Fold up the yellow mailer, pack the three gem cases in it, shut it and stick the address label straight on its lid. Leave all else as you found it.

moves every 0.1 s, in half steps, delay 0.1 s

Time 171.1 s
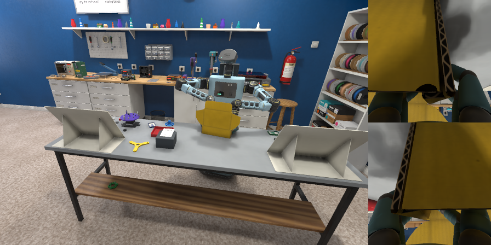C525 R543651558479580444593499464023t519482630i519520630m481513628r481482629e495585630 L590652539479583448593500463003t518512628i519492628m481492628r481512629e677611578

Rt500507498i500484495m500492497r500513496
Ri500483494m500490496r500514495
Rt500508497i500481494m500489496r500514495
Ri500480493m500488495r500515494
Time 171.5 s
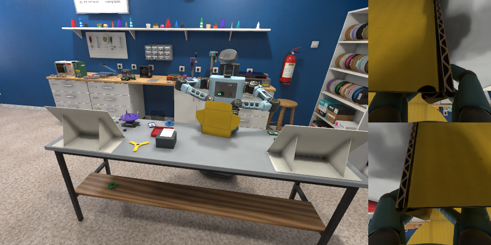C525 R543651558479580444593499464021t518483629i519521630m481513628r481484629e494585631 L590652539479583448593500463003t518512628i519492628m481492628r481512629e677611578

Rt500509497i500479493m500487495r500516494
Rt500509496i500478492m500485494r500517493
R495520503495500506500r500518493
R495524503487500510500
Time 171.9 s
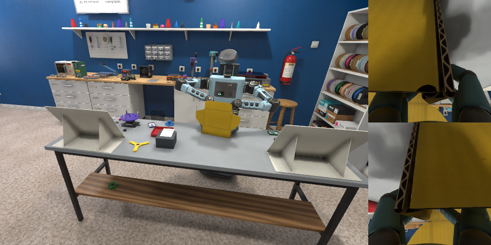C525 R543651558479580444593499464020t518484629i519520629m481513628r481484629e494585631 L590652539479583448593500463003t518512628i519492628m481492628r481512629e677611578

R495526503481500511500
R495530503481500511500
R493532502482500509500e506514492
R493532502484500510500e508514491
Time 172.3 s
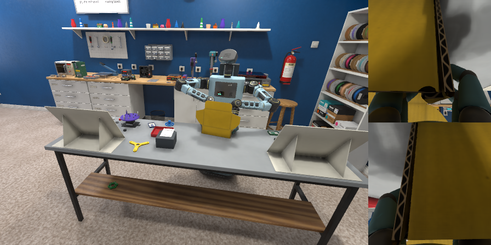C525 R543651558476573436593498464020t518484628i519520628m481512629r481483630e494587631 L590652539479583448593500463003t518512628i519492628m481492628r481512629e677611578

R493534502484500510500
R493534502487500510500
R492526501505500504500
R497502497501500498500 L497502497500500500500
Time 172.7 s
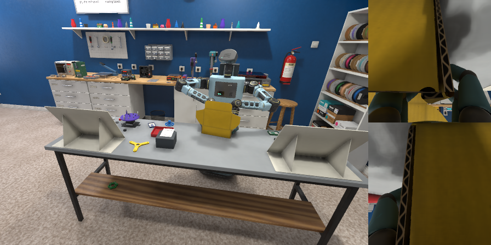C525 R543651558474566430593498464021t518483628i519520628m481512629r481483630e495587630 L590652539479583448593500463003t518512628i519492628m481492628r481512629e677611578

R497502497
hold
hold
hold
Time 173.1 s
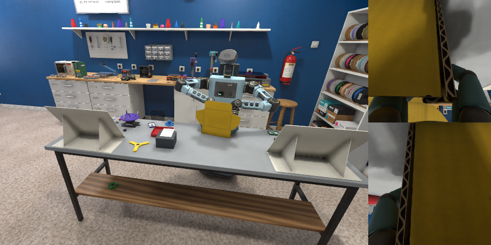C525 R543651558475568431593497464020t518483628i519519629m481512628r481483630e494587631 L590652539479582447593500463003t518512628i519493628m481492628r481512630e677612578

hold
R497506500512500502500i500482494m500488494r500517492
R497508500523500500500t500504499i500492498m500495498r500508497
R496512499532500495500t500501500i500499500m500499500r500501500
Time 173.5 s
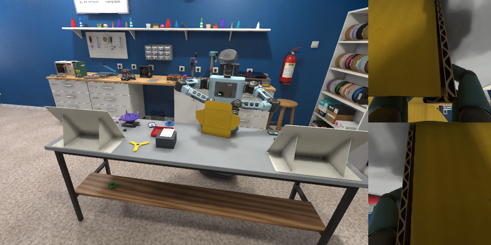C525 R543651558475570433593498464020t518483628i519519629m481512628r481483630e495586630 L590652539479582447593500463003t518512628i519493628m481492628r481512630e677611578

R494514498532500492500t500498502i500500501m500501501r500502500
R494516498525500492500t500506499i500487497m500490497r500514495
R491512498518500494500t500513496i500475491m500478490r500525489
R493510499t500516493i500470487m500473486r500528486
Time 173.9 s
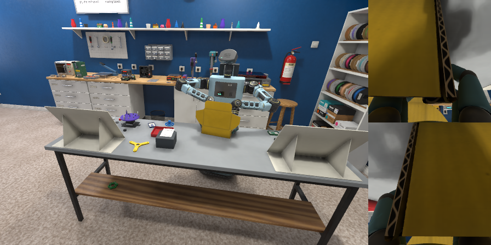C525 R543652558478580445593501464022t518483630i519521630m481514629r481483630e495585630 L590652539479582447593501463003t518512628i519493628m481492628r481512630e677611578

Rt500516493i500470486m500472485r500529485
R493510502t500517492i500471485m500472484r500530484
R495508503i500479489m500476486
R496506502t500513495i500484492m500478489r500526487
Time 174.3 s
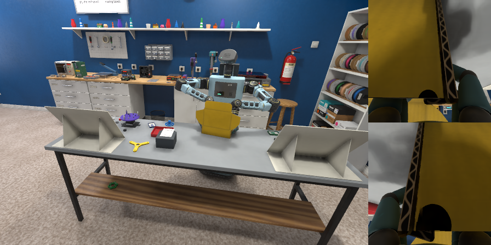C525 R542653558478582447593501463003t518488627i519508626m481507627r481488628e495585630 L590652539479582447593500463003t518512628i519493628m481492628r481512630e677611578

Rt500514494i500483491m500477487
R496506502i500481490m500475486r500527486
R496506502i500480489m500474485
hold
hold
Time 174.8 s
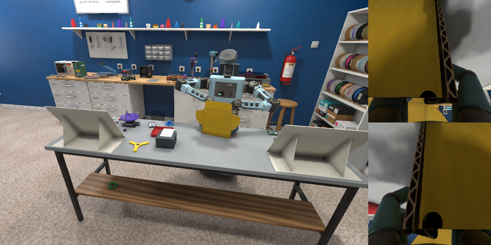C525 R542653558479582447593501464003t518489628i519509627m481508628r481489629e495585630 L590652539479582447593501463003t518512628i519493628m481492628r481512630e677611578

R495506503
hold
hold
Ri500479488m500473484
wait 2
R496510505492500504500i500480489m500476486r500525487
R496514505484500507500t500512495i500481489r500524487
R496516505480500509500t500511495i500482490m500477487r500523488e503506497
R496518505481500508500
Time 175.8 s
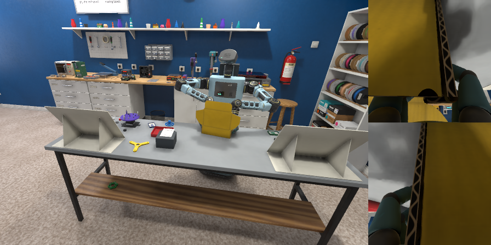C525 R542653558476577441593501464003t518489627i519509627m481508628r481489629e494586631 L590652539479582447593501463003t518512628i519493628m481492628r481512630e677611578

R496518505481500508500
R496520505481500508500t501510496i500484492m500478487
R496522505478500508500
R496524505477500510500
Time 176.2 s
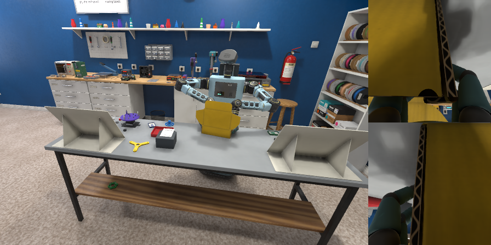C525 R542653558475573436593501464003t519489627i519509626m481509629r481489630e495586630 L590652539479582447593500463003t518512628i519493628m481492628r481512630e677612578

R496526505477500510500
R496524505481500508500i500485493m500478487
R495520503495502503500t500510496
R493516502513502497500
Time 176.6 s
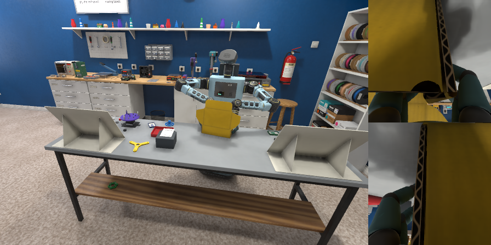C525 R542652558475572435593500464003t519489627i519509626m481508629r481488630e494586631 L590652539479582447593500463003t518512628i519493628m481492628r481512630e677612578

R493510502523502493500
R494502501526500490500
R496502499520500491500
hold
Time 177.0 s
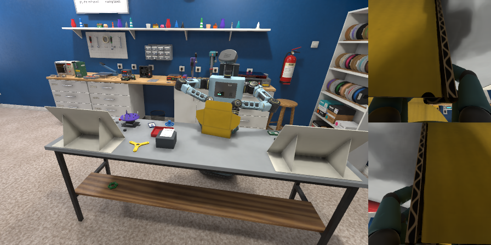C525 R542652558478582447593501464004t519489628i519510628m481509628r481489629e495585631 L590652539479582447593500463003t518512628i519493628m481492628r481512630e677612578

Ri500483491m500479489r500521488
hold
hold
hold
B507499503
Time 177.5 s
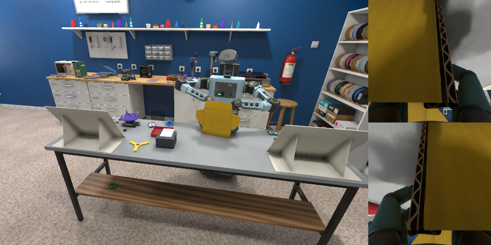C525 R542652558479582447593501464004t519489628i519510628m481509628r481489629e495585631 L590652539479582447593500463003t518512628i519493628m481492628r481512630e677612578

B518497508
B531494515
Li500529477r500476488 B541492520
B549491523
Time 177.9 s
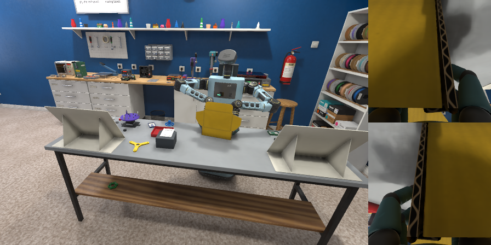C525 R541652547481582447595501467004t519489628i519509628m481509628r481489629e491585617 L590652529481582447594500467003t518512628i519493628m481492628r481512630e675612571

B553491525
B554491525
B551491524
B544492521
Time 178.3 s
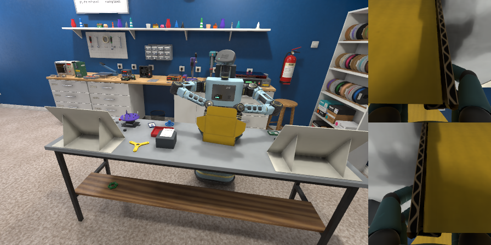C525 R540652522485582446597501474004t519489628i519509628m481508628r481489629e486585590 L590652508484582446596501473003t518512628i519493628m481492628r481512630e672612557

B535493517
Ri500482490m500480490r500521489 B523495511
hold
hold
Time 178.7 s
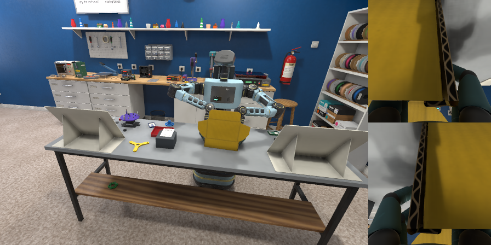C525 R540653511487582445597501477004t519489628i519509628m481508628r481489629e483584576 L590652498486582445597500477003t518512628i519493628m481492628r481512630e671611550

hold
R499498494500496500500t500513493i500478486m500476486r500525486 L500498500500496500500 B501500500
R495498483500492500500t500514493m500475486r500526486 L500498497500492500500
R494498475500488500500i500477486 L498500496500488500500
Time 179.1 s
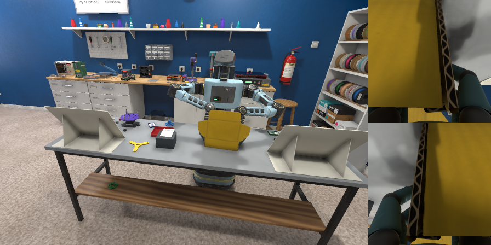C525 R540652510487582444598501479003t519489628i519509627m481508628r481489629e483585576 L590652499487582444598500478003t518512628i519493628m481492628r481512630e671612549

R494500475500488500500t500511495i500483490m500481490r500520490 L498500496500488500500t500486493i500523484m500517491r500481492
R495500483t500504498i500494497m500493497r500507497 Lt500495498i500509496m500506498r500494498
Rt500499500i500501500m500501500r500499500 Lt500501500i500499500m500499500r500501500
R500498497501498498500t500497500i500503500m500503500r500497500 Lt500503500i500497500m500497500r500503500
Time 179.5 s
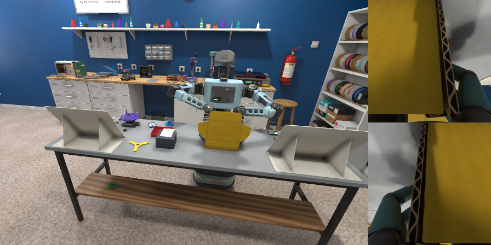C525 R539652507490582444599501484005t519488628i519510627m481509629r481488629e483585577 L590652498490582443599500483005t518513628i519492628m481491629r481513630e669612549

Rt500495500i500505500m500505500r500495500 Lt500505500i500495500m500495500r500505500
Rt500488502i500512502m500515501r500488501 L502498501t500513501i500485501m500485501r500513500
Ri500513503m500515502r500488501 Lt500512502i500482502m500485501
Rm500512502r500491501 Lt500507502i500487502m500488501
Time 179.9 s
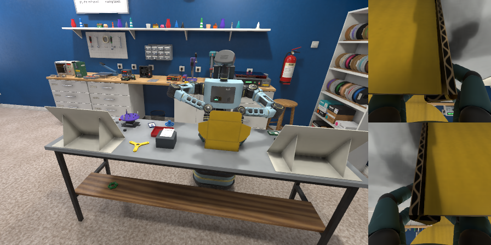C525 R539652506491582444599501485025t519478630i519519629m481520630r481479630e483585577 L590652498490582444599500483027t518523629i519480630m481480630r481522631e669612549

Rt500496501 Li500494501m500494501r500504500
Rt500498501i500503501r500498501 Lt500500501i500499501
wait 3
Ri500501500
L499498504
L501498506
hold
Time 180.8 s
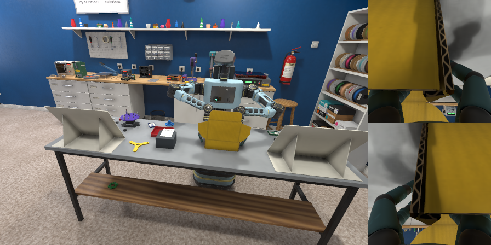C525 R539652506491582444599501485035t519474631i519526631m481526631r481474631e483585577 L590652498490582444599500483035t518526631i519474631m481474631r481526631e669612549

hold
hold
hold
R500492503e503490497 L500492500e498492499
R500476503e503476497 L500476500e498476499
